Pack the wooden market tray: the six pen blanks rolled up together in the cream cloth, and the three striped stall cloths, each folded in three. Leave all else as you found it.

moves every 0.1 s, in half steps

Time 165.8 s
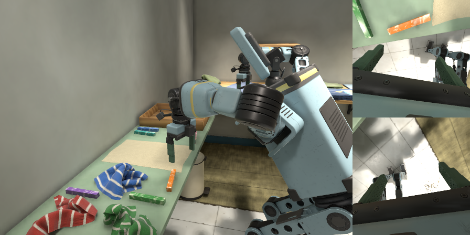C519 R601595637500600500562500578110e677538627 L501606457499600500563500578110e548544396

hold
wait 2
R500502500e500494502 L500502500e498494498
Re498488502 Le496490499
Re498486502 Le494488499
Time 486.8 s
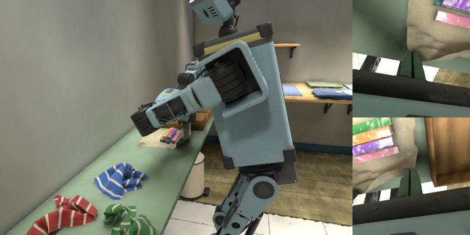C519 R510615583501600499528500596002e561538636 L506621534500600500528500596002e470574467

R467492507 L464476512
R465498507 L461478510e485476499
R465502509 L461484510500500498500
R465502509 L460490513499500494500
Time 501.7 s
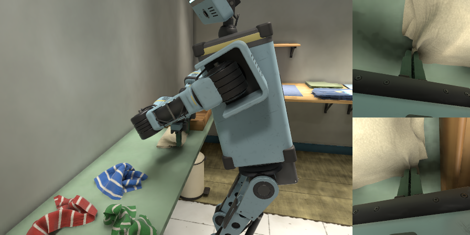C519 R511635580500600500527500596002e554545634 L498634537500600499528500596002e471577465

hold
hold
hold
R500500500500500500528 L500502500500500500528
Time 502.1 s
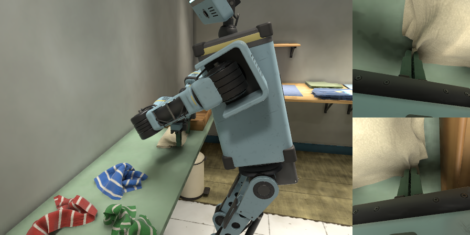C519 R512635580500600500527500596002e554545634 L498634537500600500528500596002e470577465

hold
hold
hold
hold
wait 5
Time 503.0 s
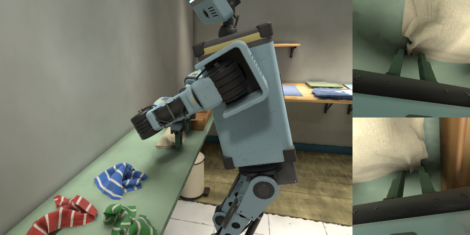C519 R512635580500600500527500596030e554545634 L498634536500600500528500596030e471577465

R501468504 L500466498
R501442506 L499438496
R500458502 L499452496
R502488500
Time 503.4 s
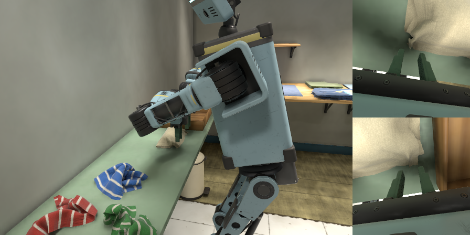C519 R512627581500600500527500596030e557542635 L498626536500600500528500596030e469574465

R500498500
L498500502
R500500500
hold
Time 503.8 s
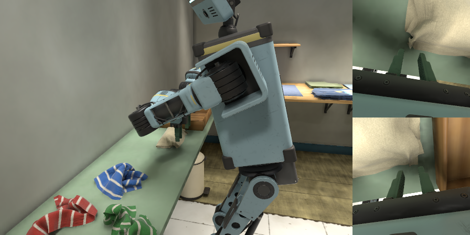C519 R512627581500600500527500596030e557542635 L498626536500600500528500596030e469574465

R498500500500496500540 L498498500500504500540
R497496503500488502540 L496496499502512502540
R493490506500480502540 L491492498502522502540
R491486508500472502540 L489488498500528502540
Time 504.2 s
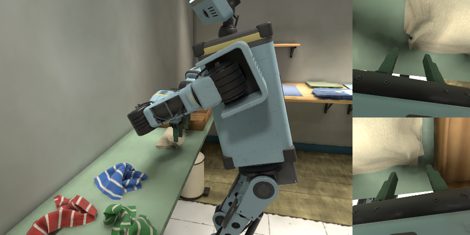C519 R511626581499600500519500598069e558542635 L497624536499600501537500593060e468573464

R490486510499468504540 L487486499503532503540e487474497
R490486510499466504527 L487484497503534503536
R488484511501466504500 L487484497503534503500
R488486511501466504500 L485488499500534502500
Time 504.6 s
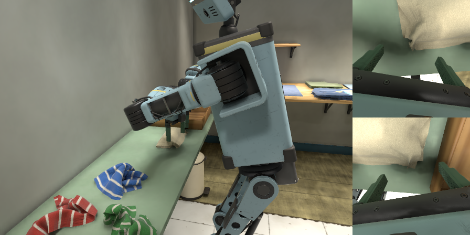C519 R509623583497600499494501600109e560540635 L494621535497600503559499581110e465568463

R488484511501466504500 L485486499500534502500
R488484511501466504500e507486503 L487484499503534503500
R490484508499466504500 L489484496503534503500
R490486508499466504500 L487486497503532503500
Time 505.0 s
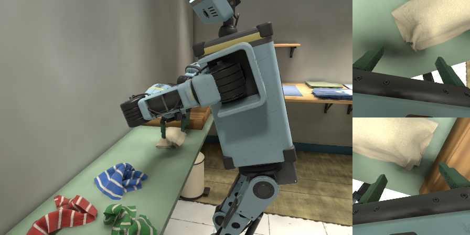C519 R506619585494600497468501595110e562538636 L491618535496600505578500563110e462564461

R490488510501466504500 L485488499502532502500
R490492508499466504500 L486492501502534502500
R488496509498466502500 L486496501502534502500
R486500509498468502500 L486502501504534501500
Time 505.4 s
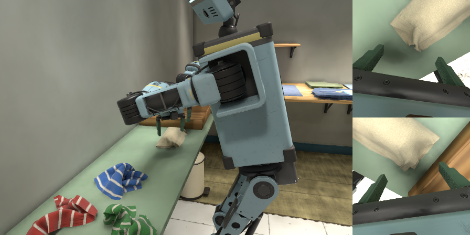C519 R504617588493600494444501583110e564537636 L488616535496600509592500540110e460561459

R485502507497468503500 L486504503504532499500
R487504507497466503500 L486504503504532499500
R487504507498466502500 L484504503504534501500e492488490
R487502507497466503500 L486504501504534501500
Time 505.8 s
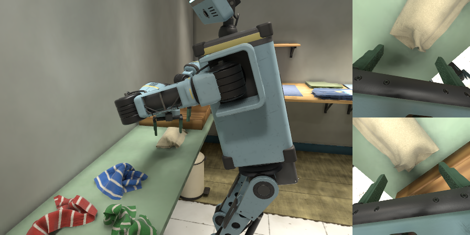C519 R501618589493599490425501566110e564537636 L485617535499599513599499515110e459560456

R485502507497466503500e492490500 L486502501504534501500
R485502507498466502500e487492499 L486504501504534499500
R485502507498466502500 L486504501502534500500
R490504508497468503500 L486504503502532502500
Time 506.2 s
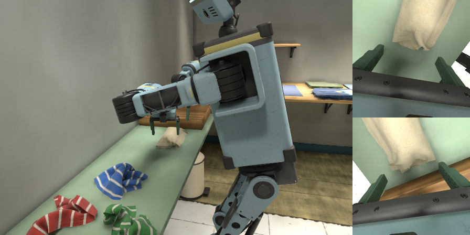C519 R497619591494599486410501544110e562536636 L481617536502599515599499489110e458558454

R490504508497472503500 L488504502504528501500
R493502506498478502500 L490502502504522499500
R494500501500486500500 L494502501502512500500
L498500500
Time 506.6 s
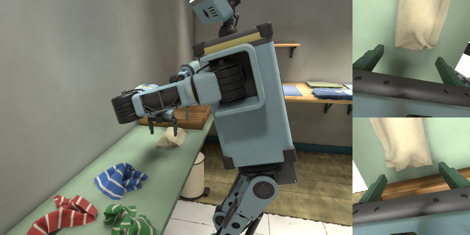C519 R496619592496599484404500528110e561536636 L479618536505598517596500473110e457558453

R500502500500500500500 L500500500500502500500
hold
hold
R498508498504500499500 L503508503496498501500
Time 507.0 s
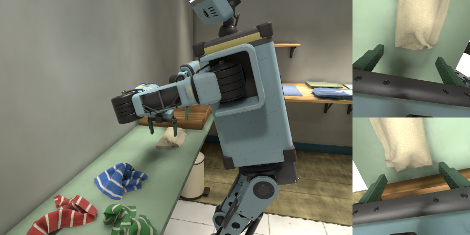C519 R496619592496599484404500528110e560536636 L479618536505598517596500472110e457558453

R497518497508500498500 L508518507493500504500
R497530495512500498500 L510528510489500504500
R494536493514500497500 L511532514484500503500
R494538493511500496500 L511538512488500502500
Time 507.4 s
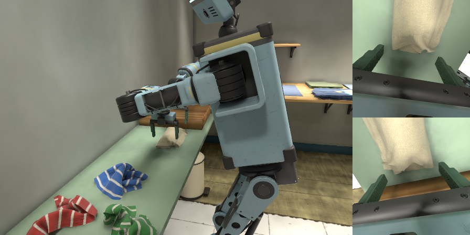C519 R495625591498600492404500527110e554538635 L481624538502600508596500472110e460560460

R497538495508500498500e468508493 L508538510493500504500
R499540496e476508493 L506540507
R498536498500500500500 L503540503
R500530498 L503534503
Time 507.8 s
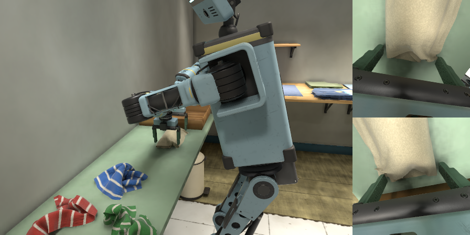C519 R494634590499600495404500527110e548540633 L483632540501600505596501472110e463564464

R500522498 L502522502
R500510500 L500510500
hold
R500500500 L500500500
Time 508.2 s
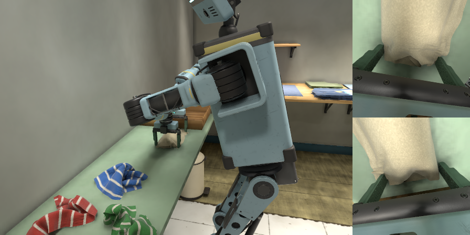C519 R494637590499600495404500527110e547542633 L483636540501600505596501472110e464565464

hold
R500500500500500500460 L500500500500500500490
R500500498500500500460 L500502502500500500490
R500500498500500500460 L498502502500500500490
R500502498500500500490 L498502502500500500490
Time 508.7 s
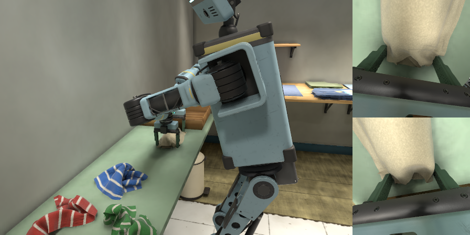C519 R494637590499600495404500527076e547542633 L483636540501600505596500472098e464565465

R501504496500500500490 L497504505500500500490
R501504496500500500490 L497504505500500500490
R501504496500500500490 L497502505500500500490
R500504498500500500490 L495502505500500500490
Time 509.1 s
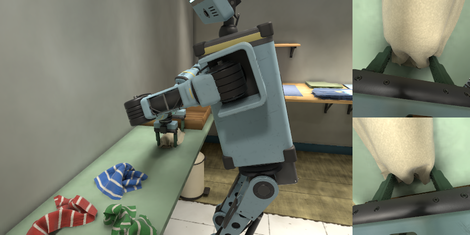C519 R494637589499600495404500527070e546542632 L483636541502600505596500472078e465565465

R500504498500500500490 L495504505500500502490
R500504498500500502490 L497504505500500502490
R499502496500500502490 L497502505500500500490
R498502498500500502490 L497502505500500500490
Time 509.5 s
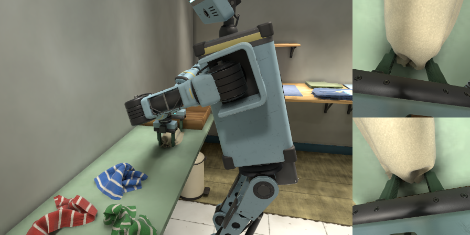C519 R495637588499600495404500527050e546542632 L482636542502600505596500472059e465565466

R498502498500500500490 L497502503500500502490
R500502500500502500490 L498502500500500502490
R500502500500502502490 L498502500500500500490
R500502500500500502490 L498502500500500500490
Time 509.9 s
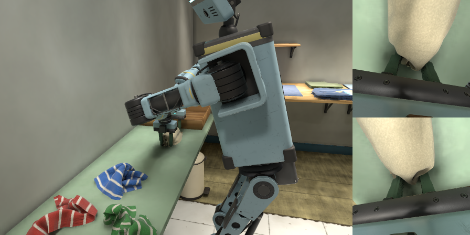C519 R495637588499600495404500528031e546542632 L482636542502600505596500472039e465565466

R498502500500500500490 L498502500500500500490
R498504502500500500490 L500502500500500500490
R500504502500500500490 L500502500500500502490
R500502502500500500494 L498502500500500502490
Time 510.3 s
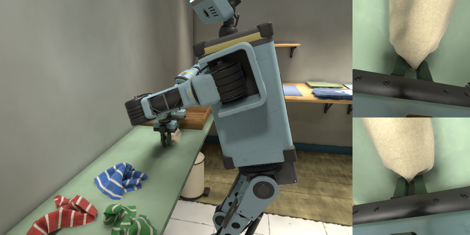C519 R494637588499600495404500528012e546542632 L482636542501600505596500472020e465565466

R500502502500500500494 L498502500500500500490
L498502500500500500493
L498502500500500500494
hold
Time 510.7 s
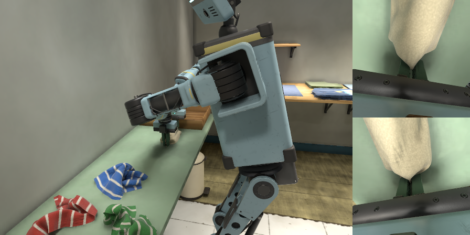C519 R494637588499600495404500528006e546542632 L482636542501600505596500472006e465565466

hold
R500504502500500500490
hold
hold
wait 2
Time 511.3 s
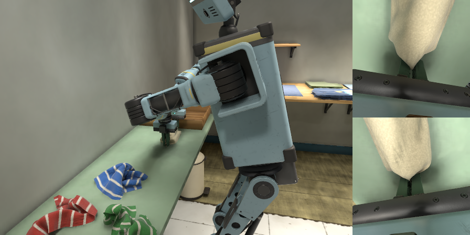C519 R494637588499600495404500527005e546542632 L482636542501600505596500472006e465565466

hold
hold
hold
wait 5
R500498500 L500498500
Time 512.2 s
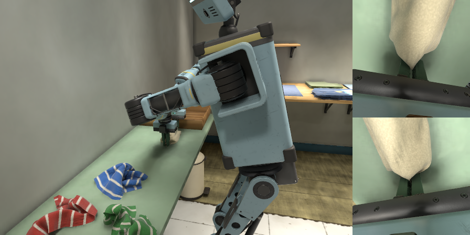C519 R494637588499600495404500527005e546542632 L482636542501600505596500472006e465565466

R500490500 L500490500
R500482500 L498480502
R502476500 L498474502
R502474500 L500474500500500500490
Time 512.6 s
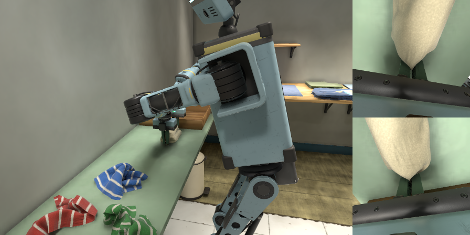C519 R495633588499600495404500528005e547541633 L481632543501600505596500472006e464564466

R502472500 L500474500
R502472500 L500472502500498498500
R500474498 L500474502
R500480498500500502500 L500480502
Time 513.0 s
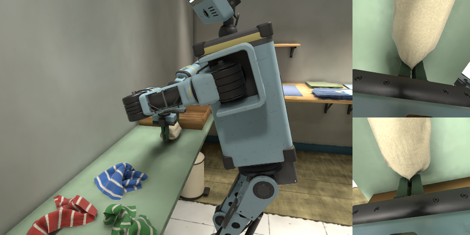C519 R495627588499600495404500528005e550539633 L481626543502600505596500473005e463561466

R502486500 L500486502
L500492502
R500498500
hold
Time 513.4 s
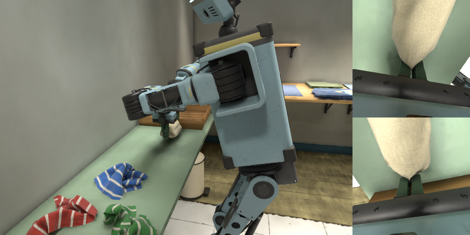C519 R495625588498600495404499528005e551538634 L481624543502600505596500473005e463560466

hold
hold
hold
hold
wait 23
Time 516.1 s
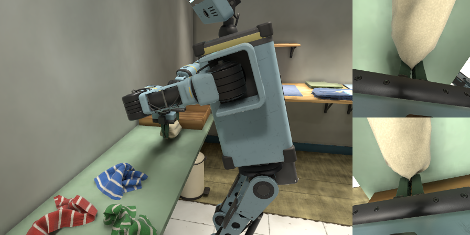C519 R495626588498600495404499528005e550538634 L481625543502600505596500473005e463560466

R504488499 L502486498
R506474499 L505474497
R510462498 L507462496
R514454497 L514456497
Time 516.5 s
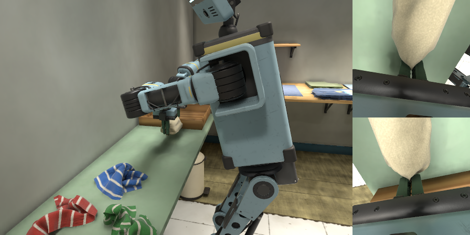C519 R497619587498600495404499528005e553537634 L483618543502600505596500473005e462558466

R521454493 L519454494
R527458492 L525458493e492476502
R523470495e519484502 L521468493
R516480497e510488500 L515478495
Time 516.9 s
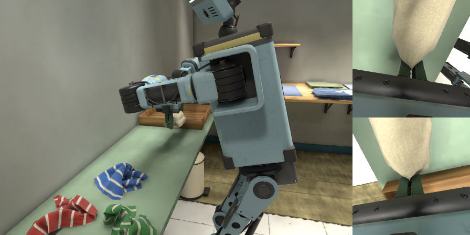C519 R501611586498600495404499528005e559534635 L487610541502600505596500472005e461554466

R506488499 L508488498
R502496500
hold
hold
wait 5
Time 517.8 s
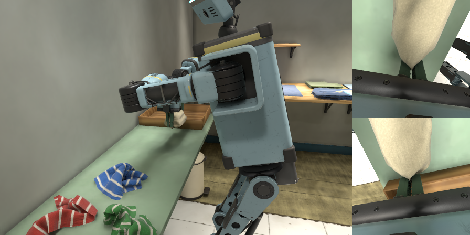C519 R502611586498600495404500528005e559533635 L488609541502600505596500472005e461553466

B500499500
B500498500
B500498500
B500498500
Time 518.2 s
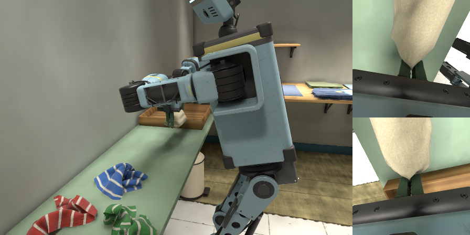C519 R502611586498600495404500528005e560533636 L488609542502600505596500472005e461553467

B500497500
B500497500
B500497500
B500497500
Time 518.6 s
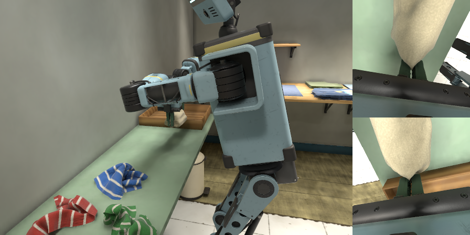C519 R502611588498600495404500528005e560533637 L488609543502600505596500472005e461553468

B500496500
B500496500
B500495500
B500495500
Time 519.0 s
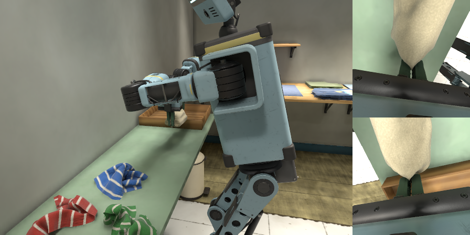C519 R503611589498600495404500528005e560533639 L489609545502600505596500472005e462553470

B500495500
B500495500
B500495500
B500495500
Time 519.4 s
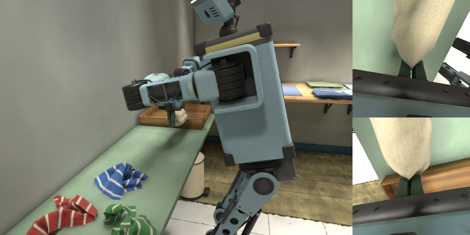C519 R504611592498600495404500528005e561533641 L490609547502600505596500472005e462553472

B500495500
B500495500
B500495500
B500495500
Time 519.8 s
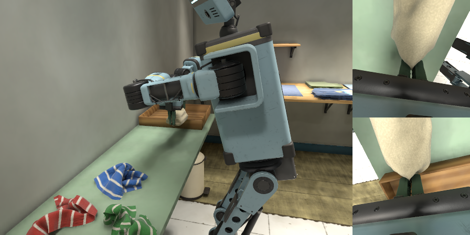C519 R504611594498600495404500528005e562533643 L490609550502600505596500472005e463553474

B500495500
B500494500
B500494501
B500495501
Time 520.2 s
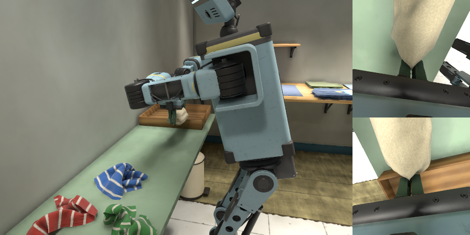C519 R505611596498600495404500528005e562533646 L491609552502600505596500473005e464553476

B500496500
B500496499
B500496500
B500496500
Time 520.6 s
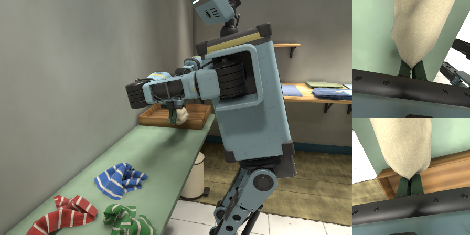C519 R505611598498600495404500528005e563533648 L491609554502600505596500473005e464553478

B500496500
B500496500
B500497500
B500497500
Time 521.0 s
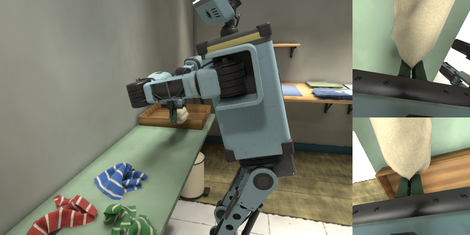C519 R506611599498600495404500528005e563533649 L492609555502600505596500473005e465553480

hold
B500498500
hold
B500499500
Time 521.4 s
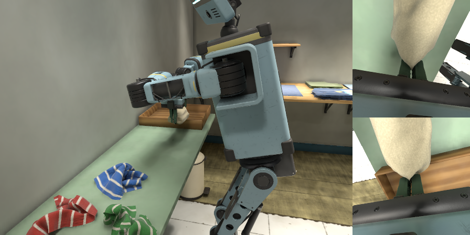C519 R506611600498600495404500528005e564533650 L492609556502600505596500473005e465553481

B500499500
hold
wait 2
B500499500
hold
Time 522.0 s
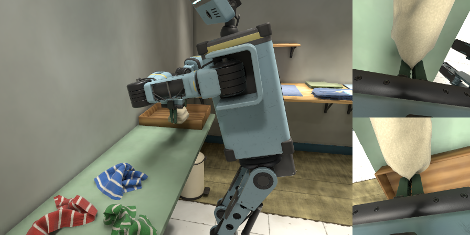C519 R506610600498600495404500528005e564533650 L492609556502600505596500473005e465553481

B500498500
B500498500
B500497500
B500497500
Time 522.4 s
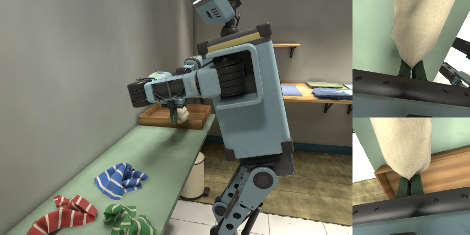C519 R506611601498600495404500528005e564533651 L492609557502600505596500473005e465553482

B500497500
B500497500
B500496500
B500496500
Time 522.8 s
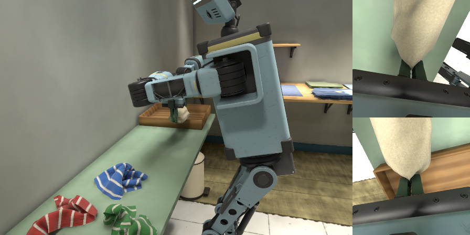C519 R507611603498600495404500528005e564533653 L493609558502600505596500473005e466553483

B500496500
B500495500
B500495501
B500495501
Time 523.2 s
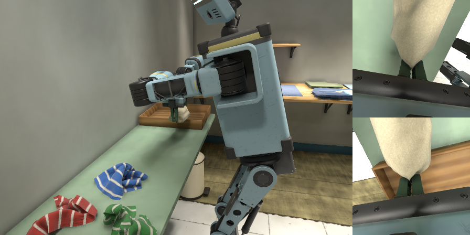C519 R507611605498600495404500528005e565533655 L493609560502600505596500473005e466553485

B500495500
B500495500
B500495500
B500495500
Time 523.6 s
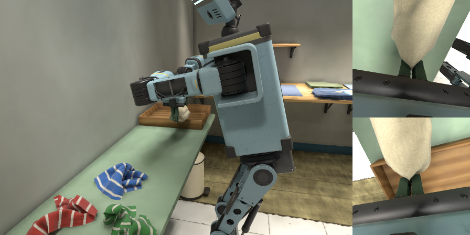C519 R508611607498600495404500527005e565533657 L494609562502600505596500473005e467553487

B500495500
B500495500
B500494500
B500494500
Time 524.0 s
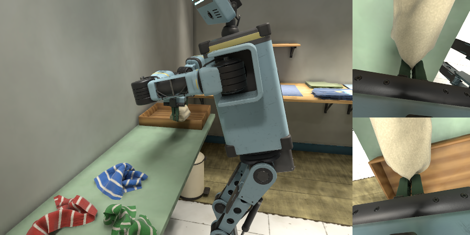C519 R508611609498600495404500528005e566533659 L495609565502600505596500473005e468553490

B500495500
B500495500
B500495500
B500496500
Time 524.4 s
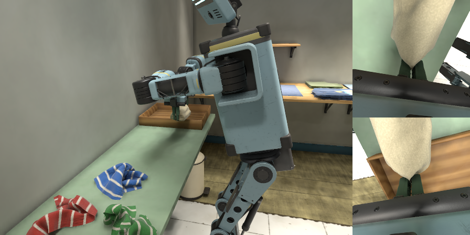C519 R509611611498600495404500528005e567533661 L495609567502600505596500473005e468553492

B500496500
B500496500
B500496500
B500496500
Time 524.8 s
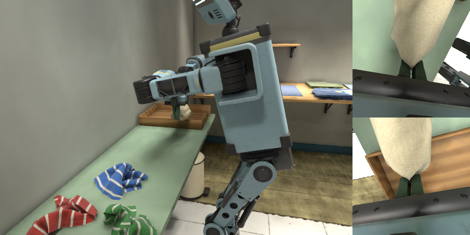C519 R510611613498600495404500528005e567533663 L496609569502600505596500473005e469553493

B500497500
B500497500
hold
B500498500
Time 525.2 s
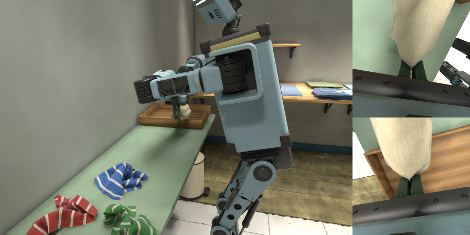C519 R510611614498600495404500528005e568533664 L496609570502600505596500473005e469553495

hold
B500498500
hold
hold
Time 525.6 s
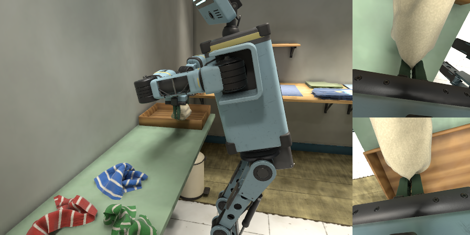C519 R510611615498600495404500528005e568533665 L496609571502600505596500473005e469553495

hold
hold
B500499500
hold
